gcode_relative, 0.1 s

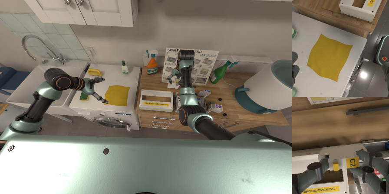R 580 -201 170, 1 0 -100, -14 -99 0, 35, tips 0 -24 145, 12 33 147, -12 22 146. L 438 271 257, 35 -32 -88, -92 -32 -25, 126, tips 0 75 145, 12 -74 147, -12 -74 147. Base. Camera 120 4 760, 49 1 -87, 3 -100 0

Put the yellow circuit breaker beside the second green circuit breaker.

T1 G91 G1 X-7.6 Y-14.4 Z0.0 A0.0 B-0.7 C6.6 S22.6
